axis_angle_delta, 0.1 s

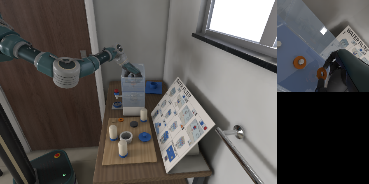R 627 -346 211, -10 -5 -99, 80 -59 -5, 16, tips 17 25 106, 17 68 108, 6 45 65, -10 42 58, -21 41 52. Base. Camera 138 -1043 628, 53 70 -49, 80 -60 0

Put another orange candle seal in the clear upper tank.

position: -0.2 -0.5 -0.1; rotation: -0.92 0.38 0.00 2.5; gripper: 0.1; thumb: 0.0 0.3 -0.2; index: 0.1 -0.5 -0.2; middle: 0.0 0.0 0.0; ring: 0.0 0.0 0.1; little: 0.0 0.0 0.0
base: 0.0 0.0 0.0
